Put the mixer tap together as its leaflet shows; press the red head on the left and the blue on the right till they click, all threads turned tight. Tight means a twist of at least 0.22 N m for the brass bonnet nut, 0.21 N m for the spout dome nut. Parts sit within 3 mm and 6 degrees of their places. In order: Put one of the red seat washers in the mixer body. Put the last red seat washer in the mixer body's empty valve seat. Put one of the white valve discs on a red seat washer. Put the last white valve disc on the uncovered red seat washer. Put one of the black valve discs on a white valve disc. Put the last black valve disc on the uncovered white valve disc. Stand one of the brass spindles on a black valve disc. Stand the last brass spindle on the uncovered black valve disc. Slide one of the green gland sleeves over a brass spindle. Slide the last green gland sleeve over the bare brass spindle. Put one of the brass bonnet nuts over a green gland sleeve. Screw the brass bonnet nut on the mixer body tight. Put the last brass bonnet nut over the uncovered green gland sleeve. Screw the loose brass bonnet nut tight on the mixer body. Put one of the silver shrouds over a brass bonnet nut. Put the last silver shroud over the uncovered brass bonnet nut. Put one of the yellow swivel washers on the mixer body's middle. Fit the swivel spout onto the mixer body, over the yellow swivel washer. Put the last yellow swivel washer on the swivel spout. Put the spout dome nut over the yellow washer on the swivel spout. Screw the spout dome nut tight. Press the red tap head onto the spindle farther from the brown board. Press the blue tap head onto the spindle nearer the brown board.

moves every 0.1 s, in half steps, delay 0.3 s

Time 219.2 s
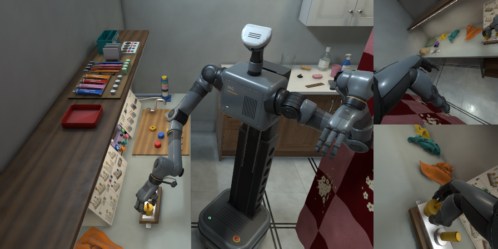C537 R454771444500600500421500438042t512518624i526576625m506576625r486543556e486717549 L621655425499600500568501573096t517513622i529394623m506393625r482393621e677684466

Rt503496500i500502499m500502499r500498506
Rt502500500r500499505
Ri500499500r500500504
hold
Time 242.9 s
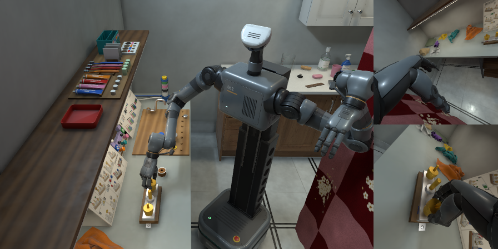C537 R454771482501600501442501418037t516519623i526574625m506573624r487542557e490724588 L620655426499600500568500573096t517513622i529394623m506393625r482393621e677684466

R501498496503612500500e545522392
R501498496503610500500e528504389
R501498496501576501500
hold
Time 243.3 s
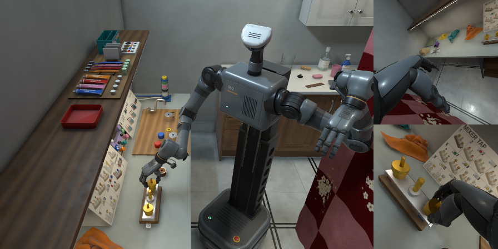C537 R454771482501600499401501487037t517519623i526574625m506572624r486542556e503733570 L621655426499600500568501573096t517513622i529394623m506393625r482393621e677684466

R501498496500506500500
hold
Rt503516497i499492499m500492498r500501500
R501498496500502500500t501507499i500497499m500497499
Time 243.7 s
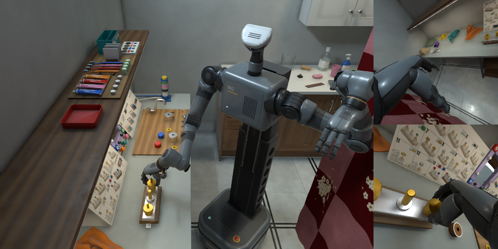C537 R454771482500600500405500531037t516519623i526574624m506572624r486542556e505732560 L621655425499600500568501573096t517513622i529394623m506393625r482393621e677684466

R501498496500504500500t500499500i500501500m500501500r500499500
Ri500501500m500501500r500499500
R500498497500494500500t500498500i500501500m500501500
R499498499500458500500t500498500i500502500m500501500e480500542
